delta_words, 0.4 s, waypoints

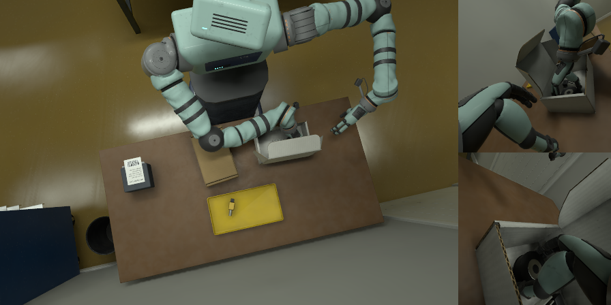R 277 1234 226, 0 100 0, 65 0 -76, 52, tips 14 11 105, 18 75 107, 3 75 105. L 425 1120 273, -30 95 -8, 55 24 80, 66, tips 13 0 104, 18 -78 105, 3 -78 105. Base. Camera 1975, 0 99 14, 100 0 0

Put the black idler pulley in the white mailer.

R down 4 tipaway 0 close 15t500523494i499490500m501486498 L right 0 close 1t500500500i500500500m500500500 B500499500
